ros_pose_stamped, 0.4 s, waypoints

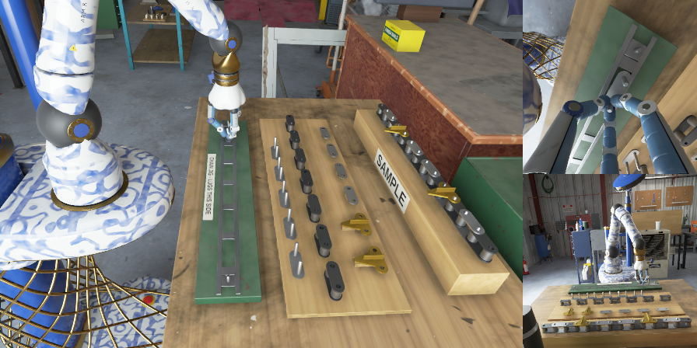R 359 197 44, 1 7 -100, 100 -6 0, 3, tips 0 -8 146, 9 5 146, -9 5 146. Base. Camera 381 -628 533, 7 79 -60, 100 -5 5
pose: {position: {x: 0.3595, y: 0.1968, z: 0.0443}, orientation: {x: -0.727, y: -0.686, z: -0.028, w: 0.023}}
gripper: {position: 0.0026}
thumb: {thumb_x: 0.0000, thumb_y: -0.0081, thumb_z: 0.1464}
index: {index_x: 0.0086, index_y: 0.0050, index_z: 0.1457}
middle: {middle_x: -0.0086, middle_y: 0.0049, middle_z: 0.1460}
base: {forward: 0.0000, left: 0.0000, turn_left: 0.000}

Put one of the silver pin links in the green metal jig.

pose: {position: {x: 0.3568, y: 0.1967, z: 0.0429}, orientation: {x: -0.720, y: -0.694, z: -0.027, w: 0.024}}
gripper: {position: 0.0000}
thumb: {thumb_x: 0.0000, thumb_y: -0.0023, thumb_z: 0.1436}
index: {index_x: 0.0014, index_y: 0.0014, index_z: 0.1421}
middle: {middle_x: -0.0014, middle_y: 0.0005, middle_z: 0.1425}
base: {forward: 0.0002, left: -0.0001, turn_left: 0.000}
